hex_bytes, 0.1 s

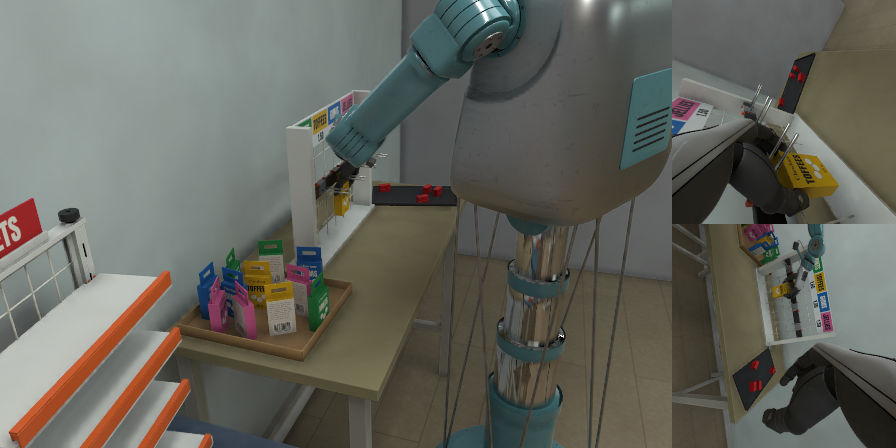R 519 417 1615, -6 85 52, -100 -4 -5, 24, tips 15 20 124, 15 74 126, 6 43 74. L -2 527 1446, -35 93 12, -36 -1 -93, 54, tips 15 -11 125, 24 -80 125, 6 -80 125. Base. Camera 703, -1 40 91, 100 4 0

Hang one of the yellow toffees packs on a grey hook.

800800800800800800BF480080080080080080080080080080080080080080080069D7FA82A8008007DE8008007DE801800800800
